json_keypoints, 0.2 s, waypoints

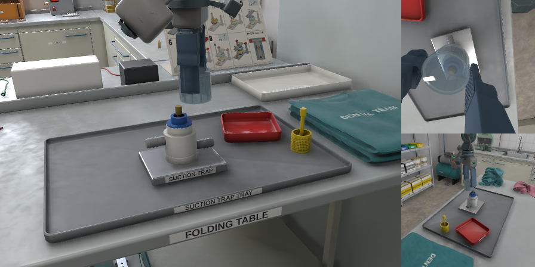R 672 130 183, 1 0 -100, -66 75 -1, 59. Base. Camera 142 516 379, 73 -55 -40, -62 -79 -3
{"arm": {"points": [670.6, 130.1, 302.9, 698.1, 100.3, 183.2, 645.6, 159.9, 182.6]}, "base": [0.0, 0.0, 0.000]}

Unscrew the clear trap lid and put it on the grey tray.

{"arm": {"points": [637.5, 91.7, 296.7, 658.0, 62.7, 177.0, 619.4, 120.2, 176.5]}}
